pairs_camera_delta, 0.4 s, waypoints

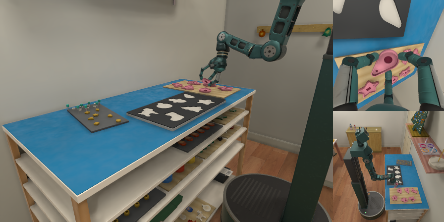R 240 -181 1183, -40 67 63, -31 -74 59, 51, tips 0 -34 152, 30 17 152, -29 17 152. Base. Camera 1115, -1 -94 -34

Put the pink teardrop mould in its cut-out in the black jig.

position x=-36 y=+5 z=-19 rotation rx=+12.6 ry=-22.3 rz=-15.6 grip=-15 thumb thumb_x=+0 thumb_y=+6 thumb_z=-1 index index_x=-5 index_y=-6 index_z=-2 middle middle_x=+4 middle_y=-4 middle_z=-2 | base forward=+0 left=+0 turn_left=-0.1
